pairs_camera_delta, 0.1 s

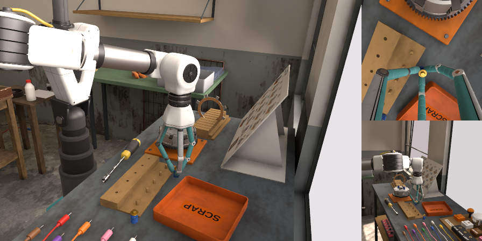R -12 142 815, -4 92 39, 93 18 -31, 11, tips 0 -11 199, 11 6 200, -11 6 199. Base. Camera 482, 4 -92 -40

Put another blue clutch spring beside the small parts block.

position x=+0 y=+4 z=+1 grip=-11 thumb thumb_x=+0 thumb_y=+9 thumb_z=-3 index index_x=-13 index_y=-9 index_z=-5 middle middle_x=+11 middle_y=-6 middle_z=-4 | base forward=+0 left=+0 turn_left=+0.0
